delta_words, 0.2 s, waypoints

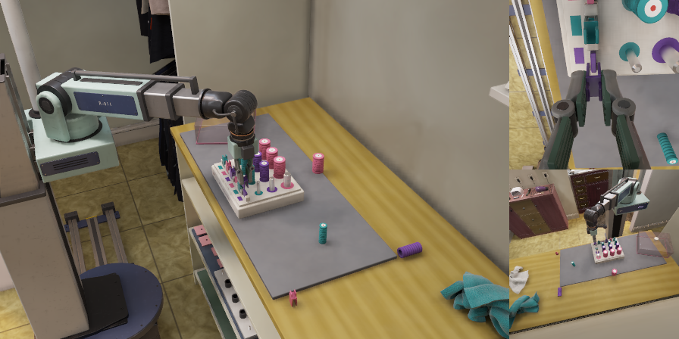R -56 865 1213, 0 100 0, 93 0 37, 13. Base. Camera 1854, -2 57 82, 100 3 0

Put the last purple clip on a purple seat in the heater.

R down 19 close 5 B500500500
